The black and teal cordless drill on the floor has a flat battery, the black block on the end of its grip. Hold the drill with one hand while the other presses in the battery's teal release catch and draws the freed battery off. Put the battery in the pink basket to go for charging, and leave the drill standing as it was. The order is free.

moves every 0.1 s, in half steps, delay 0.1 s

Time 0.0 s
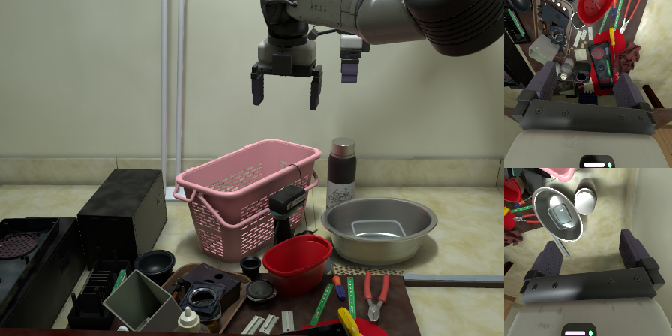C524 R564583578499600499516501599094e641517600 L516566476499600503596502472094e561512406

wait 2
R498502501501500502500
R494504502504502505500
R491508505505504511500
R487510506508504514500
R483512507510506518500
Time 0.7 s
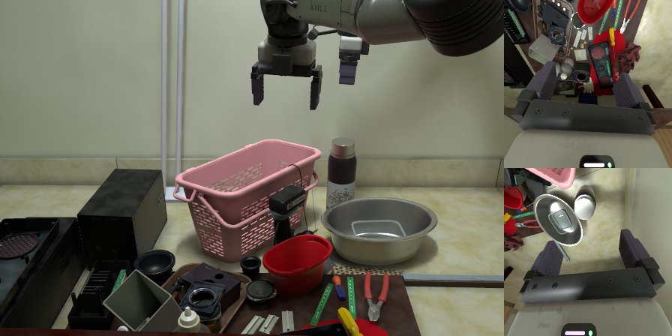C524 R563584578493600502518499598094e642518600 L516566476499600503596502472094e561512406

R481512506511506522500
R477512507513506528500
R475510508514506531500
R475506506514504533500
R473502502513502536500
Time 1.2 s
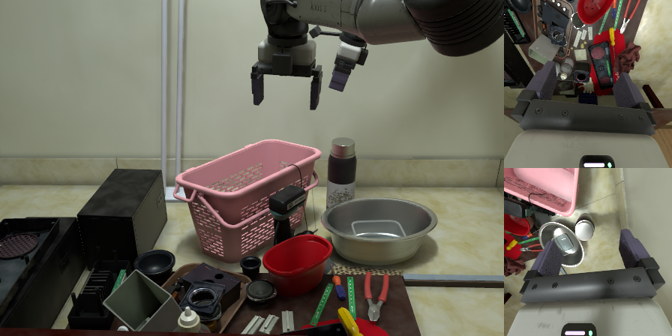C524 R557587580470594514524493597094e645520597 L516566476499600503596502472094e561512406

R474498495512498540500
R476494490513496542500
R478490484511492543500e530514476
R482488474509488543500e529512479
R488484466508482541500e532512476
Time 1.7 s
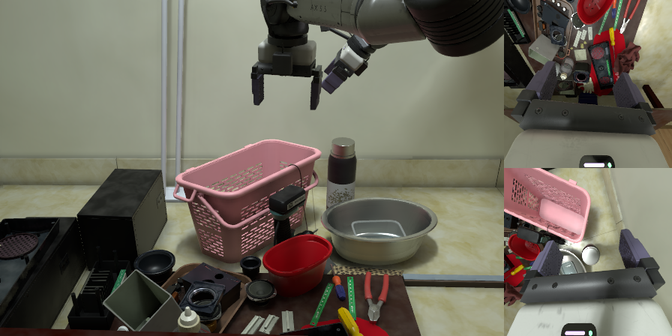C524 R550585577434572521522492597094e654525590 L516566476499600503596502472094e561512406

R493482456508478539500e535512471
R500482446505474536500e537510470
R509484434504470532500e537510470
R520488427503466530500e539508469
R528494420501460525500e539508469
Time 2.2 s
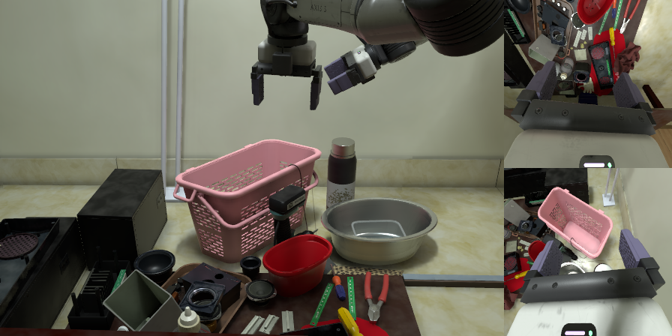C524 R550581563413548506503491600094e662527583 L516566476499600503596502472094e561512406

R537500416501458518500e539506469
R547506413502458512500e539504469
R555514412504456505500
R564520414504456501500e536500468
R568526421503458497500e536500468
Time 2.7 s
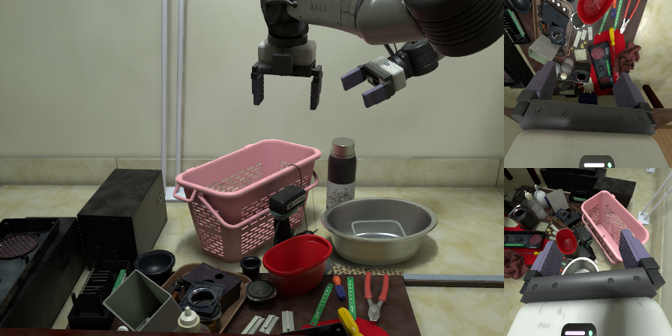C524 R564583538413538468461488591094e674528574 L516566476499600503596502472094e561512406

R574532427503460491500e535498471
R576534435506462486500e532498474
R577536443507464483500e528496477
R573536453507468483500e525496480
R571534460509472483500e523494480
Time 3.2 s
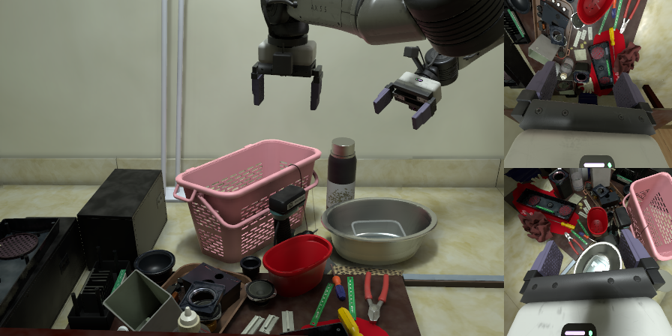C524 R585593521434550444431491572094e683528567 L516566476499600503596502472094e561512406

R567532467509476483500e521494481
R563530475509478483500e518496484
R555528481507482483500e515496487
R546522486506486486500e513498488
R537518491507488488500e512498490
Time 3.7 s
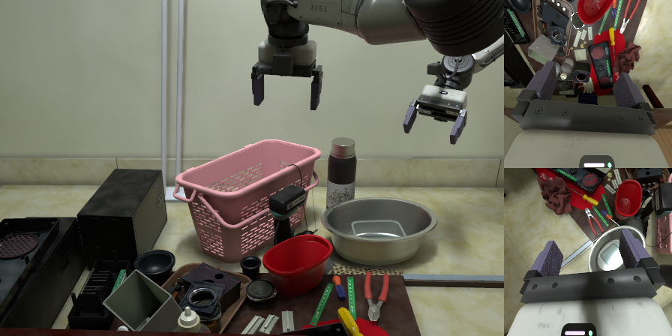C524 R601601514454563437418497557094e688526562 L516566476499600503596502472094e561512406

R527512494505492490500e506498494
R516508497503494495500e503498497
R508504500501496498500
hold
hold
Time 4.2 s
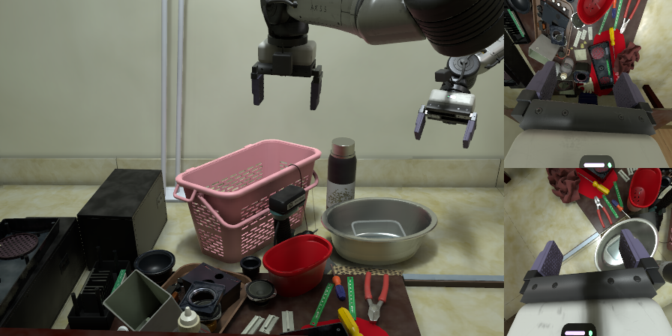C524 R605603513461567437415500553094e689526561 L516566476499600503596502472094e561512406

hold
hold
B505500498
B515500494
B526501490
B536501486
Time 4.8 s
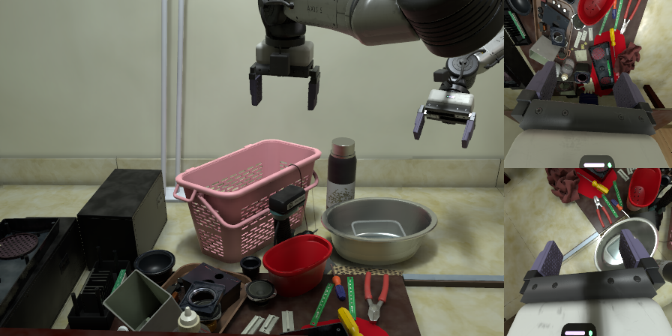C524 R604603514460567437416500554094e687526561 L514567477499600503596502471094e558512407

B546501482
B553503479
B559504477
B563505475
B565507474
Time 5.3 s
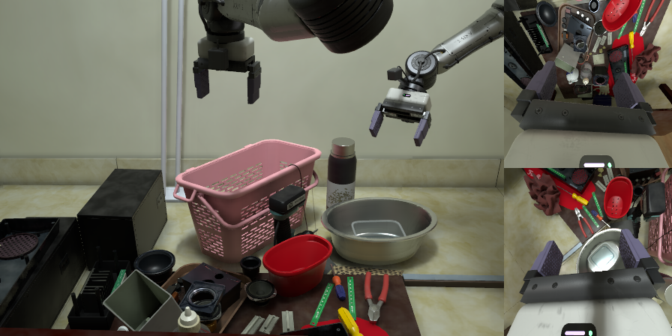C524 R578603519455567441420500560094e667526560 L485566489499600503593502464094e528512415

B566508474
B565509475
B563510475
B558510477
B551510479
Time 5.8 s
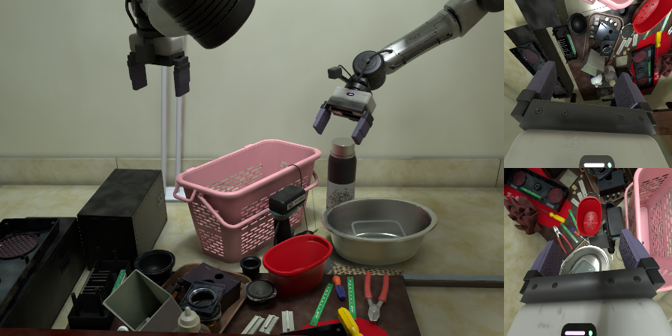C524 R543602525449567446427500568094e634526557 L448566506499600503589502454094e479512429

B544510482
B536508485
B525506489
B510503494
hold
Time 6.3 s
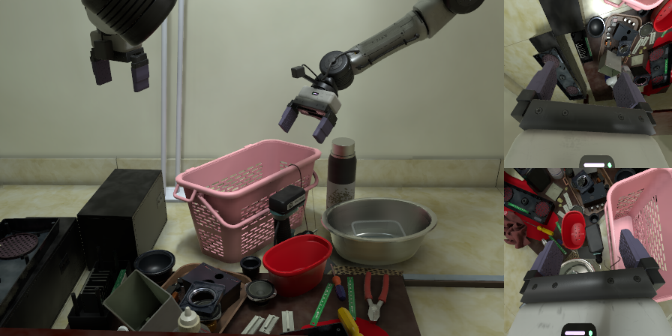C524 R526602528446567448430500572094e621526555 L430566513499600503586502450094e459512435

hold
hold
hold
hold
hold
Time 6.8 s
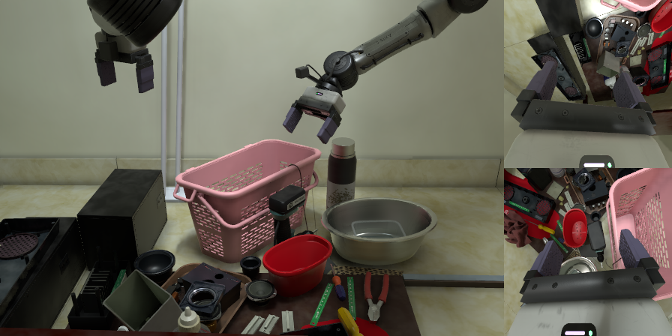C524 R529603528447567448430500572094e622526555 L433566513499600503586502450094e460513435

hold
hold
hold
hold
R496502501 L496500501
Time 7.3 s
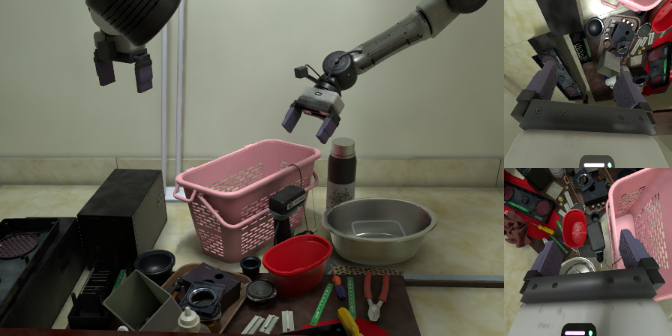C524 R529603528447567448430500572094e621526555 L433566513499600503586502450094e460512435

R498510501e500510500 L498510501e500510500
R502526499e500526500 L502528499e500528500
R502542499e500540500 L504542499e502540499
R502552499e496546501 L502550499e502544501
R500550500e496544501 L498550501e502544501
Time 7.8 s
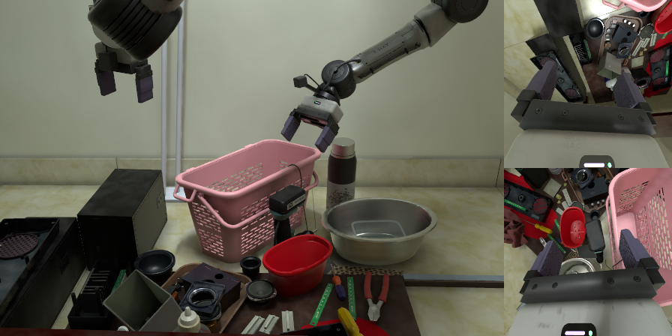C524 R529610528447567448430500572094e621531555 L433573513499600503586502450094e460518435

R498542501e498542501 L498544501e500542500
R498540501e500542500 L498540501e500540500
R500538500e502540499 L499538498e499540498
R500528500e506536498 L501528498e497538497
Re506520498 Le497520497
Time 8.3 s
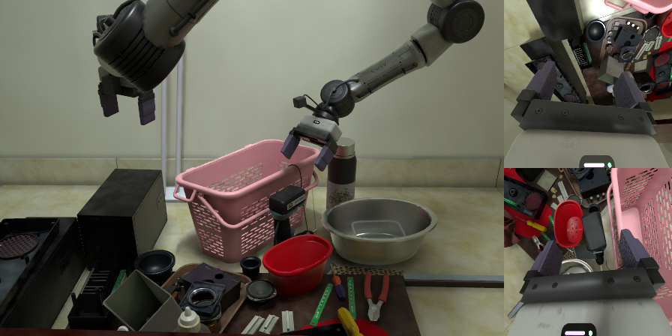C524 R529621528447567448430500572094e620543555 L433585513499600503586502450094e461529435

hold
R500500500
L499502502
hold
R502500499500500500468 L504502501500500500460
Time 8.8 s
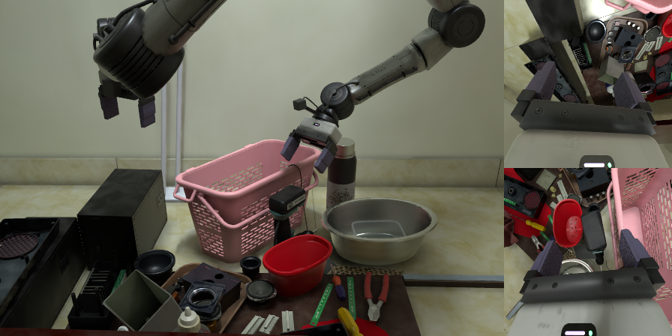C524 R529622528447567448430500572094e621545555 L433585513499600503586502450094e460532435

L514508498503500497460
R500500500 L526516496507502496460
L549530496510504493500
L572544495513506488460
L588552492517506487500
